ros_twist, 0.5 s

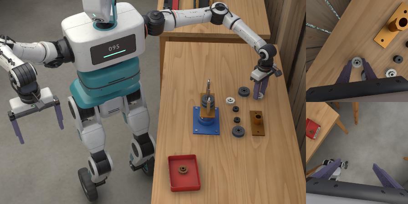R 472 -407 1193, 0 0 -100, 0 -100 0, 128. L 390 628 835, 0 0 -100, 23 -97 0, 40. Camera 1532 -491 2301, -64 31 -70, 45 89 -2

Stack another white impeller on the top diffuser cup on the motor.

right_twist: {linear: {x: 0.000, y: 0.000, z: 0.000}, angular: {x: 0.00, y: 0.00, z: 0.00}}
right_gripper: {position: 0.128}
left_twist: {linear: {x: 0.001, y: -0.013, z: 0.051}, angular: {x: 0.00, y: 0.00, z: 0.00}}
left_gripper: {position: 0.036}
